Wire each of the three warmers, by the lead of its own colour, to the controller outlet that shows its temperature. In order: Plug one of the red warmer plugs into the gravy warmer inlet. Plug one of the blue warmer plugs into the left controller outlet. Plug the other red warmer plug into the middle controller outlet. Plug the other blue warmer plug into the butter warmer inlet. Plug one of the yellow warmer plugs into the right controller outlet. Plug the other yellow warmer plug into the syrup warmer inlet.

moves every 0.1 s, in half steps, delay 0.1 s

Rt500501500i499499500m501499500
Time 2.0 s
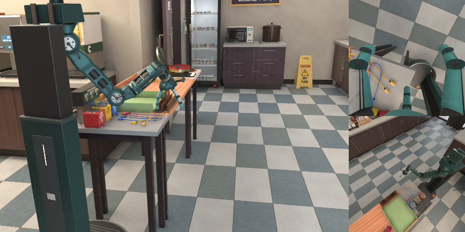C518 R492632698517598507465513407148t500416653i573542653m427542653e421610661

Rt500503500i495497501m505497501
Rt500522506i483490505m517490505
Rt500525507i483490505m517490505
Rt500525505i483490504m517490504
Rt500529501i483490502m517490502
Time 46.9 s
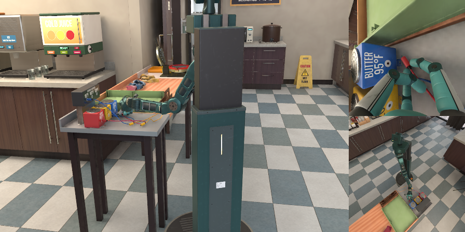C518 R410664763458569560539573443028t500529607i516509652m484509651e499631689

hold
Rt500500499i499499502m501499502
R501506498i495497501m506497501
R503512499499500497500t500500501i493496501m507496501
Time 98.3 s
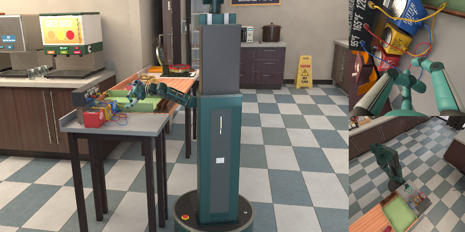C518 R422642737425565514564576488030t500529606i518510652m483510652e538641737

hold
hold
hold
hold
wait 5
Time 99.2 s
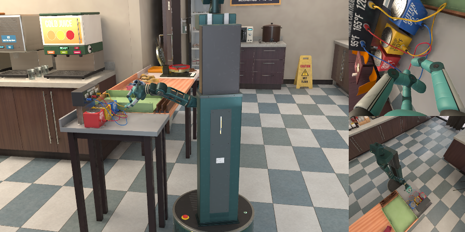C518 R422642737425565514564576488030t500529606i518510652m483510652e538641737

hold
hold
hold
hold
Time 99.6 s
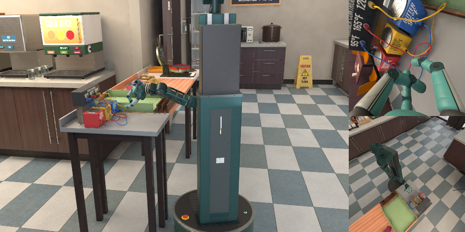C518 R422642737425565514564576488030t500529606i518510652m483510652e538641737

done
